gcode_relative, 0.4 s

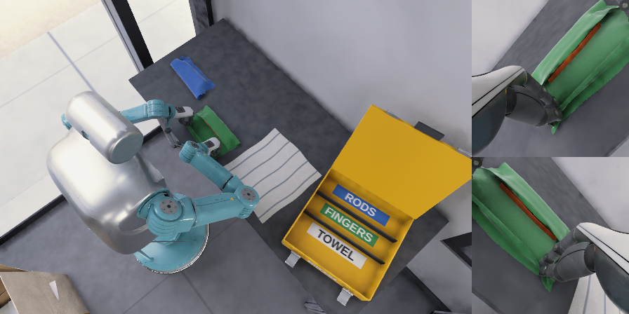R 400 -46 15, -1 0 -100, 100 1 -1, 0, tips 15 42 125, 22 50 126, 2 47 124. L 418 146 15, -1 0 -100, -98 20 1, 0, tips 15 -39 125, 21 -50 126, 5 -47 125. Base. Camera 118 -579 1339, 24 31 -92, 73 -69 -4

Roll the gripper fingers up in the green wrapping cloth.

T1 G91 G1 X-2.0 Y-0.1 Z-0.5
T2 G91 G1 X-1.9 Y1.1 Z0.7
